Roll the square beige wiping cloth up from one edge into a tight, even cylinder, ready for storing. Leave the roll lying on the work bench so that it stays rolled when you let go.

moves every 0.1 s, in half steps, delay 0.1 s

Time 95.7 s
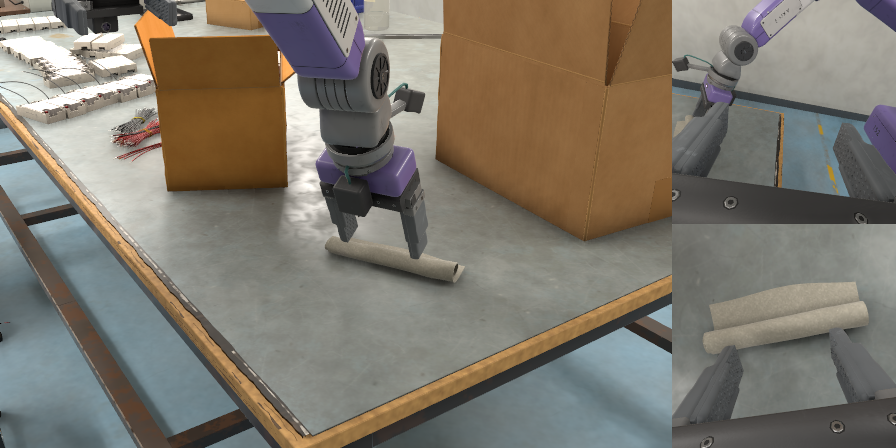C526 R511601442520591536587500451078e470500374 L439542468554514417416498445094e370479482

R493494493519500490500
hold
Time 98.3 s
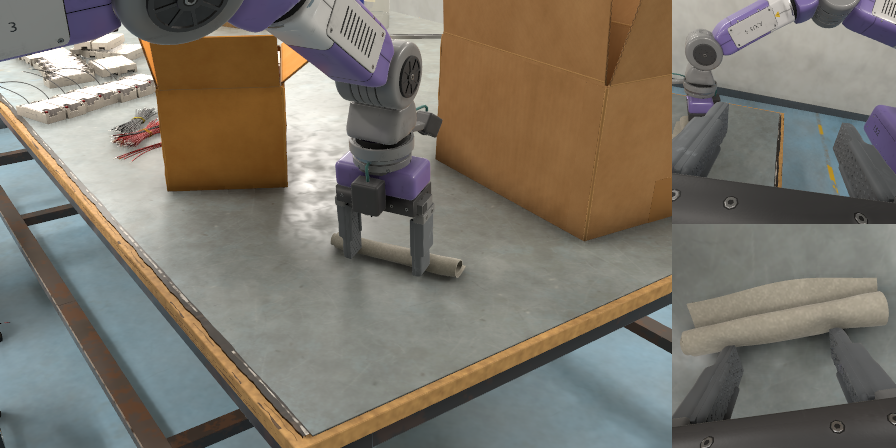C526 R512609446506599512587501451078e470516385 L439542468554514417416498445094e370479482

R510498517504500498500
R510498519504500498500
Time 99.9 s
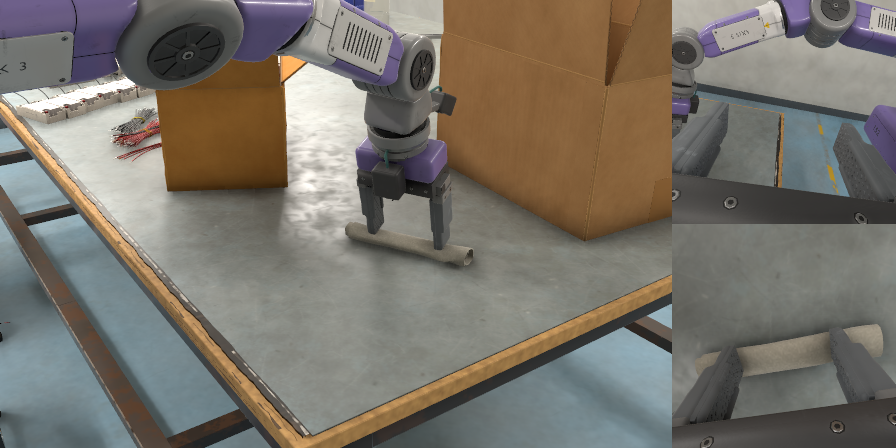C526 R520607459512597522587501451078e467526392 L439542468554514417416498445094e370479482

hold
R500496500
R500492500
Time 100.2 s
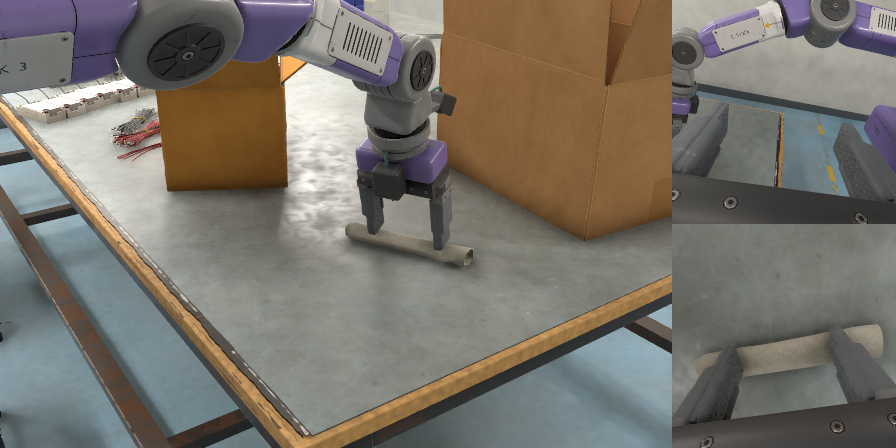C526 R520607459512597522587501451078e467526392 L439542468554514417416498445094e370479482

R500490502
R500490502
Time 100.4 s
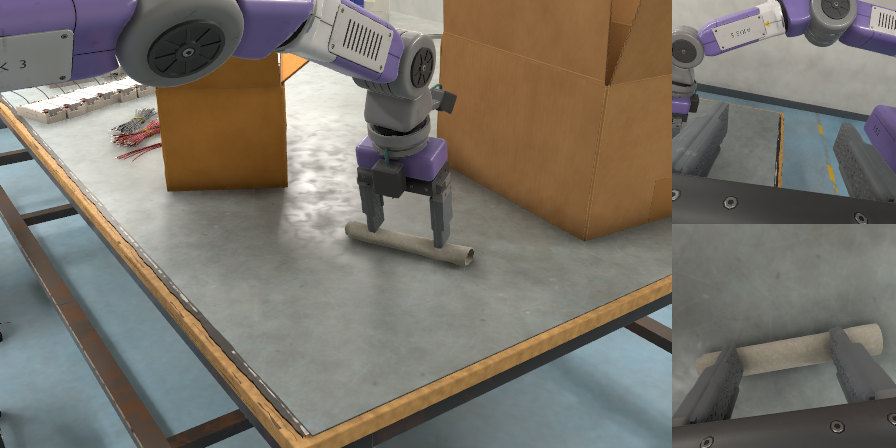C526 R520606459512597522587501451078e467525392 L439542468554514417416498445094e370479482

R500490500
R500488498
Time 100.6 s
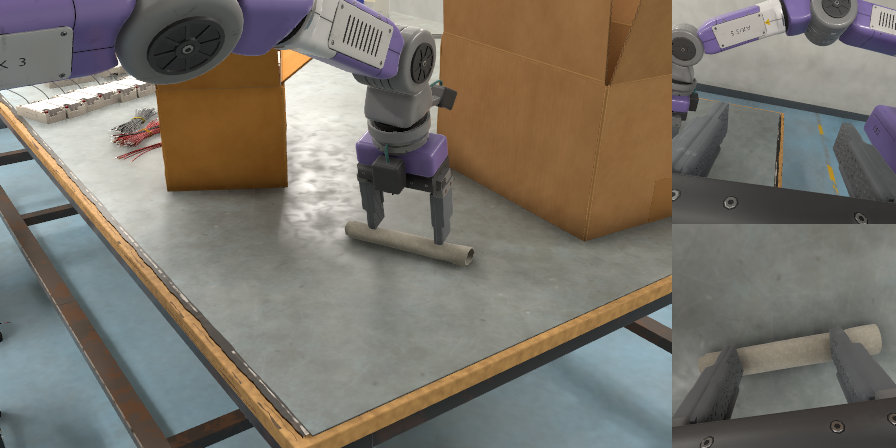C526 R520605459512597522587501451078e467525392 L439542468554514417416498445094e370479482

R498476496
R495460490500500498505
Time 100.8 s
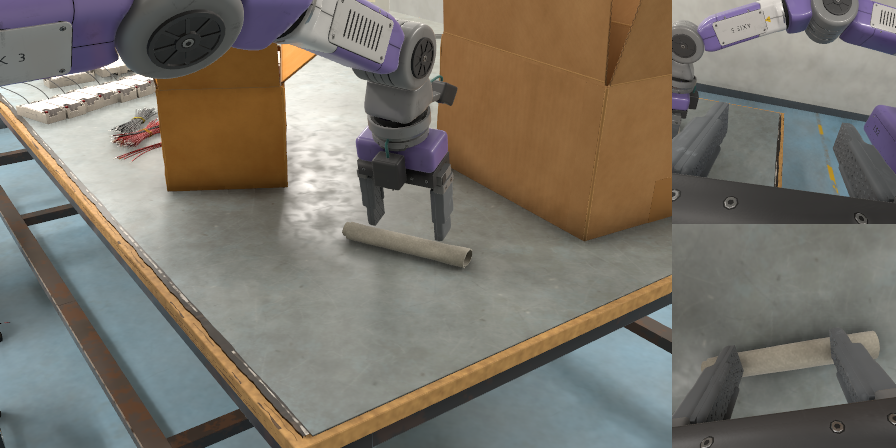C526 R520604459512597522587501451078e467523391 L439542468554514417416498445094e370479482

R490446481506500496500
R485442471510500495510
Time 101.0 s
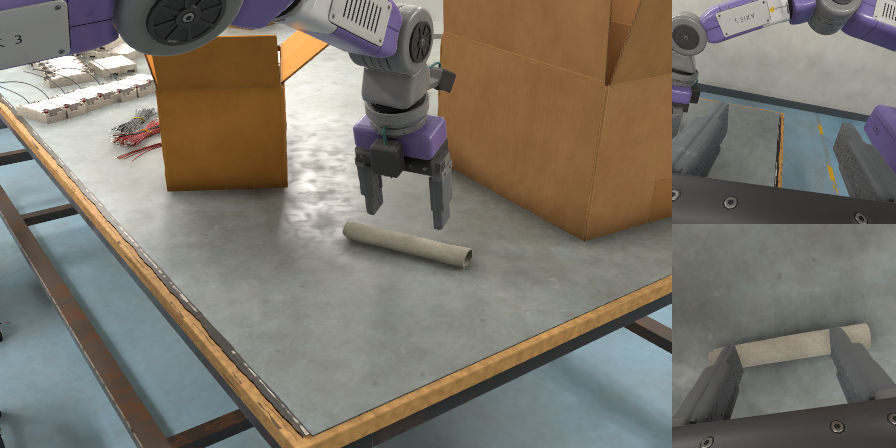C526 R519598458513596523587500451078e468519390 L439542468554514417416498445094e370479482

R485448467517500490500e503406438
R483458469527500486513
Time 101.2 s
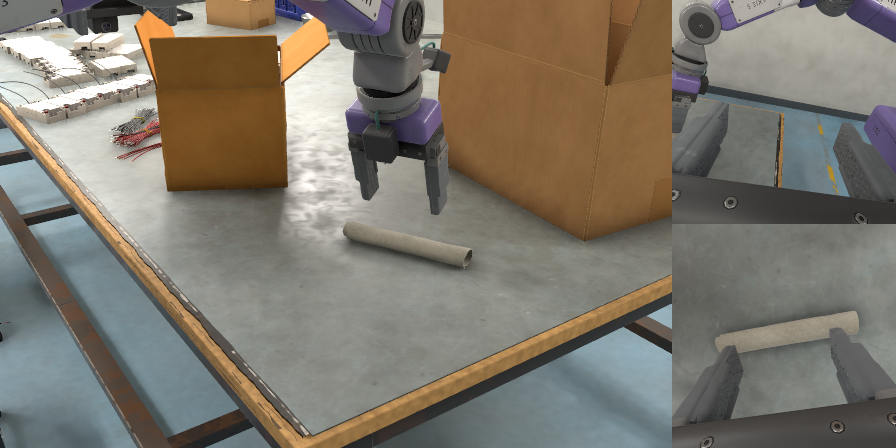C526 R517592454516595528587500451083e469509383 L439542468554514417416498445094e370479482

R483470469531500485500
R482480471531500485503
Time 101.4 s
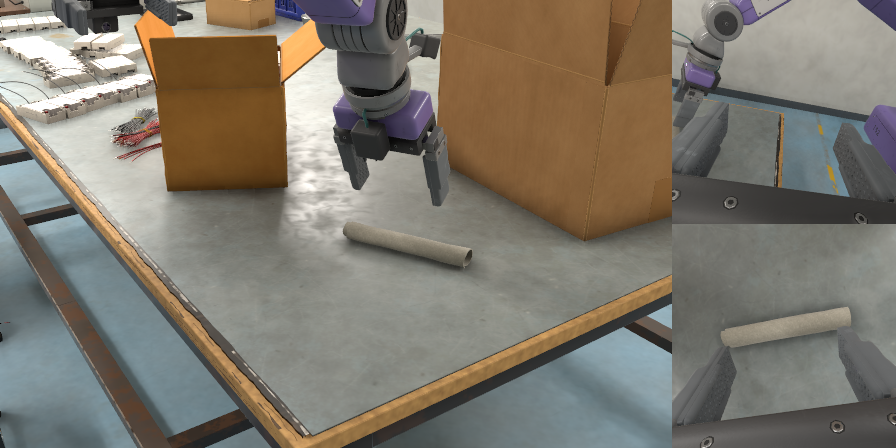C526 R516588451522590538587500451091e469499376 L439542468554514417416498445094e370479482

R484486473529500485500
R484490477527498486500
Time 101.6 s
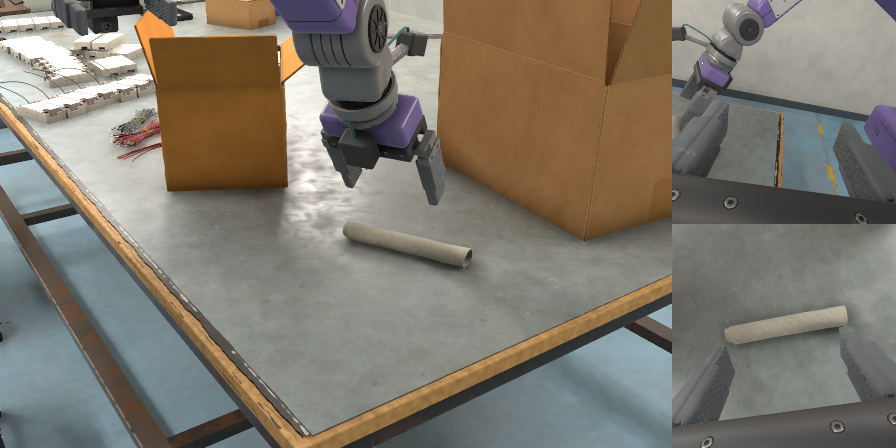C526 R514586448527584548587500451094e467492370 L439542468554514417416498445094e370479483

R491494485517498490500
hold
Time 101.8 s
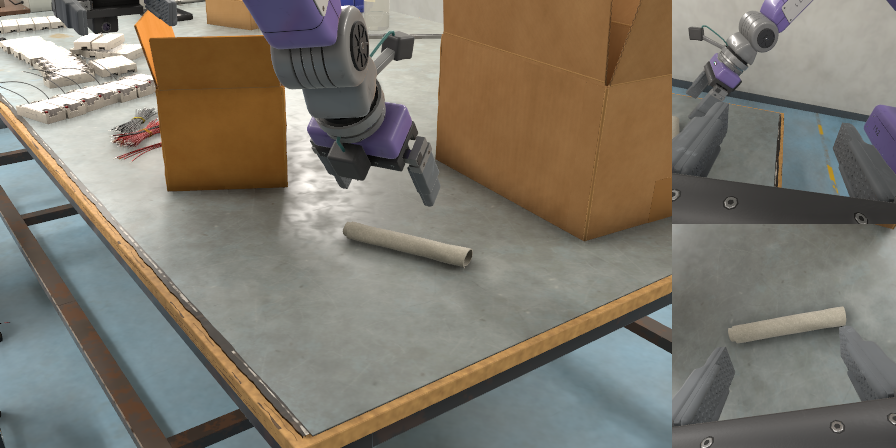C526 R512585445530578555588500452094e465487369 L439542468554514417416498445094e370479482

R500500502
hold
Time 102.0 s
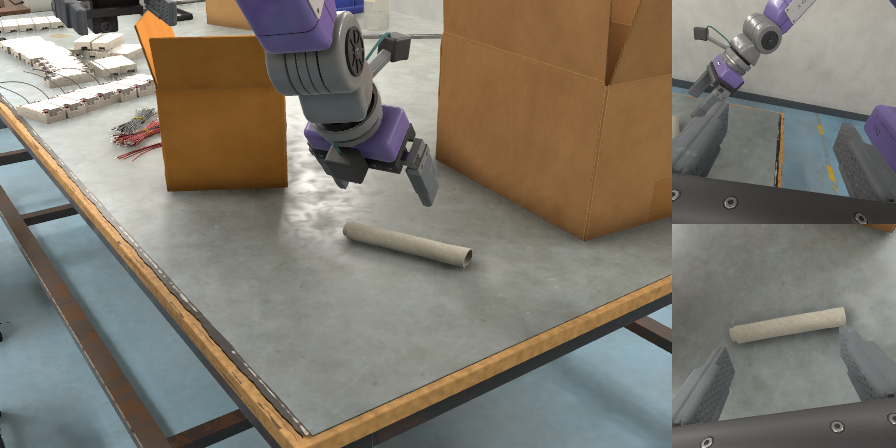C526 R512585445531577556588500452094e464486369 L439542468554514417416498445094e370479482

hold
hold
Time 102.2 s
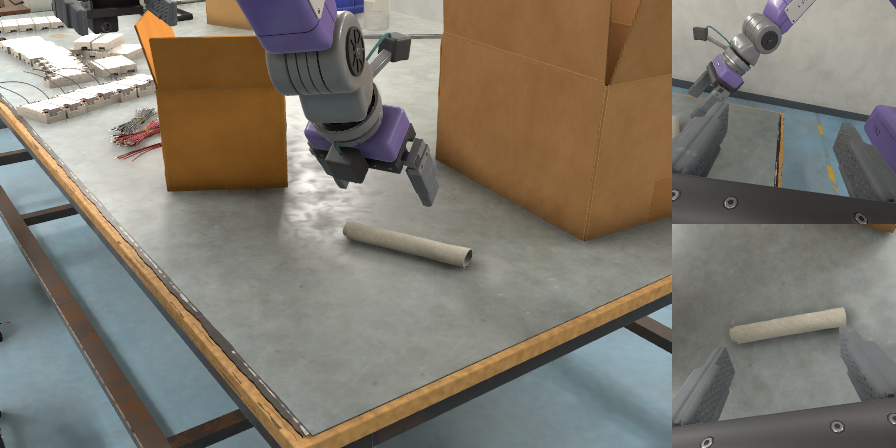C526 R512585445531577556588500452094e464486369 L439542468554514417416498445094e370479482

R500500500
hold
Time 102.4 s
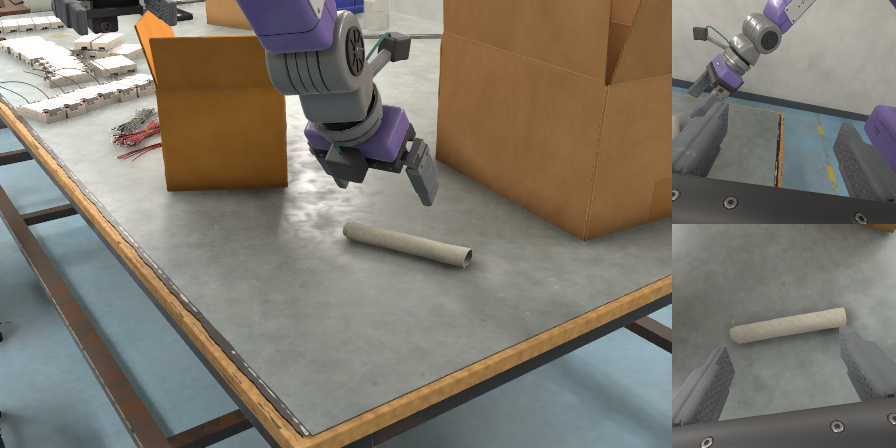C526 R512585445531577556588500452094e464486369 L439542468554514417416498445094e370479482

hold
hold
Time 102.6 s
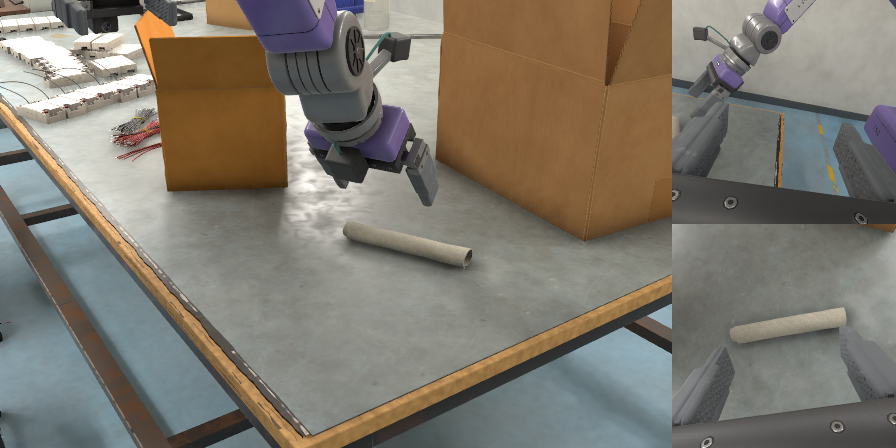C526 R512585445531577556588500452094e464486369 L439542468554514417416498445094e370479482

hold
hold
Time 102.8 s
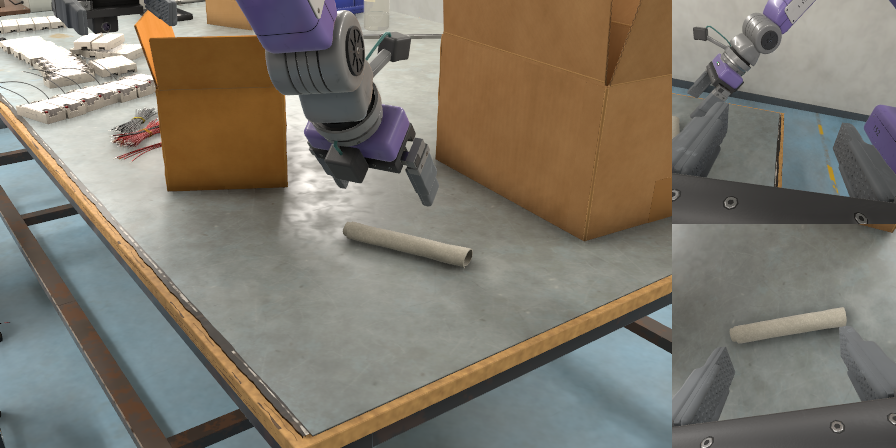C526 R512585445531577556588500452094e464486369 L439542468554514417416498445094e370479482

done
